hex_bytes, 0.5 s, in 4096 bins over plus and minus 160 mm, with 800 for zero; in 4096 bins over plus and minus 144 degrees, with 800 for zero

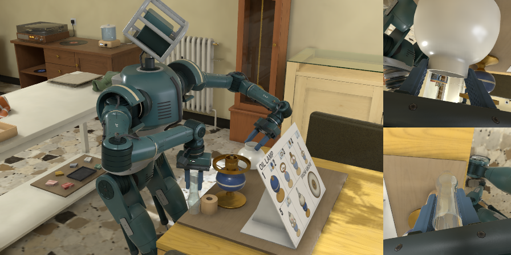R 9 744 1283, 0 100 0, -98 0 21, 31. L 260 763 1663, -67 62 -40, 52 1 -86, 58. Base. Camera 894, 0 38 92, 100 0 0

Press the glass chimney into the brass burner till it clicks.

7FE80177D800800800D1F7A27FC7B6800800800970800800800
